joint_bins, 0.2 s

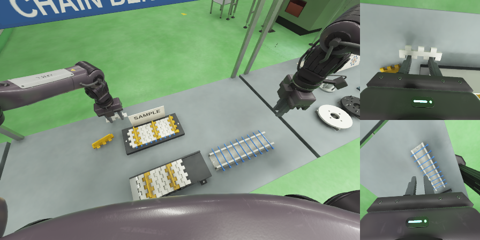R joints 146 69 -144 108 -84 16 41, 422 -399 248, -1 0 -100, -99 17 0, 19. L joints 91 36 -117 68 -64 10 141, 574 284 60, 1 0 -100, 28 -96 0, 44. Torso joints 805. Base. Camera 128 -7 665, 56 -5 -83, -8 -100 0

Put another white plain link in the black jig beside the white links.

129 128 128 128 127 129 128 44 147 133 124 144 119 133 125 78 126 128 128 128
